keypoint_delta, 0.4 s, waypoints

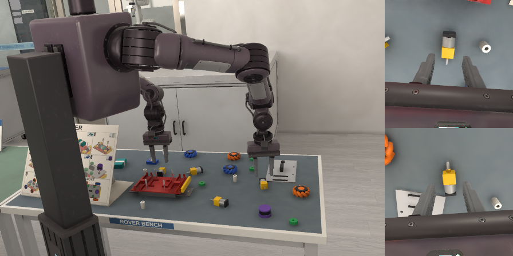R 210 618 1245, -1 100 0, -100 -1 2, 44. L -192 616 1440, 0 100 0, -98 0 21, 44. Base. Camera 1482, -3 32 95, 100 9 0

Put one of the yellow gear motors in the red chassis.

R499540499501500500501501500 L500500500 B500500500
